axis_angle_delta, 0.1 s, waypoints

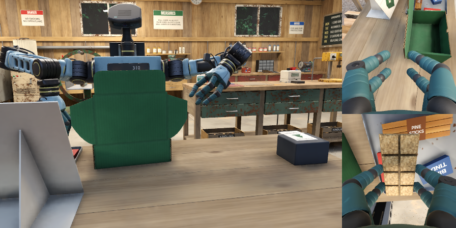R 476 -263 97, 3 2 -100, -11 -99 -2, 50, tips 19 -32 131, 19 34 131, -19 33 131, -19 -33 131. L 551 221 216, 24 -73 -64, -97 -23 -11, 29, tips 18 23 131, 19 -23 131, -19 -23 131, -19 23 131. Base. Camera 1383 -17 334, -97 17 -20, 17 99 -1

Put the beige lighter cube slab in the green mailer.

right position: -1.3 7.0 1.1; rotation: -0.07 0.12 0.99 4.0; gripper: 3.6; thumb: 0.0 0.9 -0.2; index: 0.0 -1.6 -0.3; middle: 0.0 -1.6 -0.3; ring: 0.0 1.5 -0.3
left position: 0.0 0.0 0.0; rotation: -0.36 0.64 0.68 0.2; gripper: 3.0; thumb: 0.0 0.0 0.0; index: 0.0 -0.1 0.0; middle: 0.0 -0.1 0.0; ring: 0.0 0.0 0.0
base: 0.0 0.0 0.0
